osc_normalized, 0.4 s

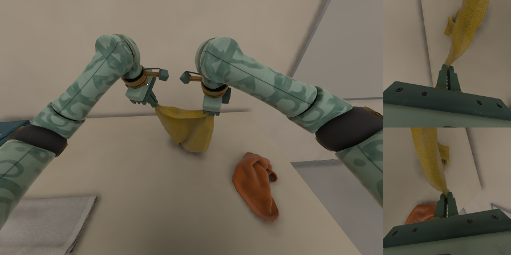R 558 -16 1094, 47 -5 -88, 88 -8 47, 5. L 589 210 1096, 48 -7 -88, -87 12 -48, 4. Base. Head 7 40. Camera 167 11 1341, 76 9 -64, 12 -99 0

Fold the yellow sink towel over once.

[0.001, -0.007, 0.061, 0.002, -0.053, -0.019, 0.95, -0.018, 0.006, 0.064, -0.010, -0.053, 0.028, 0.96, 0.000, 0.000, 0.000, 0.000, 0.000]
